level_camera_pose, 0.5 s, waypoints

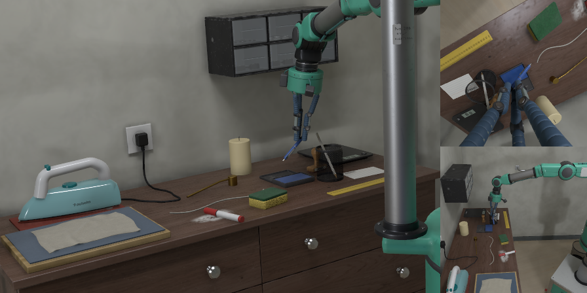R 199 481 2100, -13 99 9, -71 -3 -71, 12. Camera 631, -2 23 97, 100 7 0
R550620775487599509429497429012

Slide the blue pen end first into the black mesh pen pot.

R568607790523588542453548426010
